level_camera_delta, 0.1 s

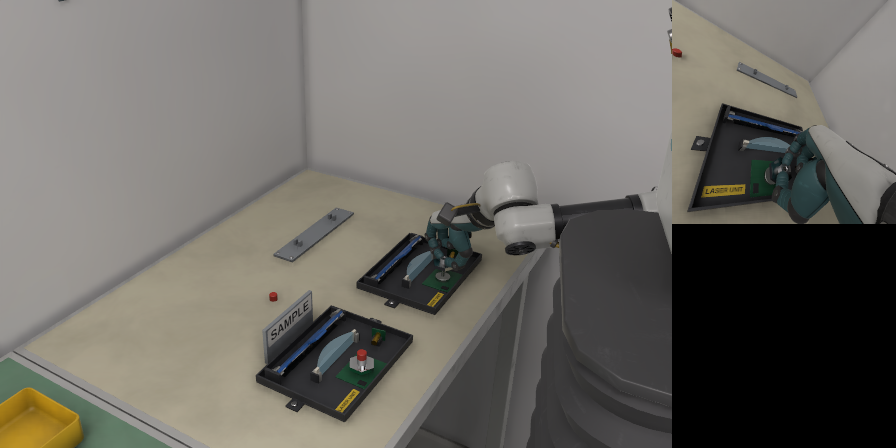R 182 643 1018, -4 100 5, -50 -6 86, 2, tips 18 34 106, 19 58 108, 6 45 63, -10 43 56, -22 42 51. Base. Camera 1477, -1 48 88, 100 1 0

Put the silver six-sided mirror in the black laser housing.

R499503500500500500498t500504498i501494497m500500500r500500500l501500500 B500500500
